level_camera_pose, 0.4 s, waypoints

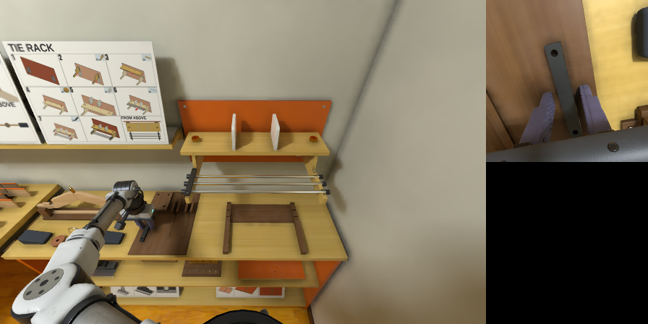R -406 717 453, 1 100 0, -100 1 0, 32. Base. Head 0 39. Camera 731, 0 63 78, 100 0 0
R398679363501600500400501500032 B500500500 E500500

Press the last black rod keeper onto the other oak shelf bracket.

R398679363500600500400500500000
